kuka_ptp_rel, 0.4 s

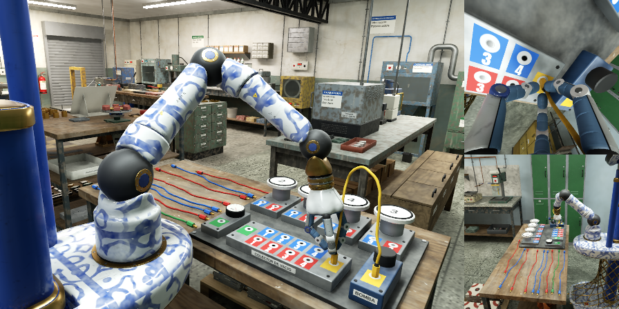R joints -9 46 -60 111 45 40 18, 404 -320 940, 0 -26 -97, -1 -97 26, 12, tips 0 -13 141, 12 7 143, -13 10 143. Torso joints 570. Base. Camera -307 -591 1363, 74 61 -26, 64 -77 3

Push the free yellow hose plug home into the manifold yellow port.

PTP_REL {A1 -7.06, A2 -7.77, A3 -5.13, A4 0.44, A5 -5.41, A6 13.49, A7 4.18}
GRIP(37.8)
SET_thumb({thumb_x 0.0, thumb_y -14.4, thumb_z 4.5})
SET_index({index_x 12.3, index_y 6.3, index_z 3.7})
SET_middle({middle_x -10.0, middle_y 4.2, middle_z 3.8})
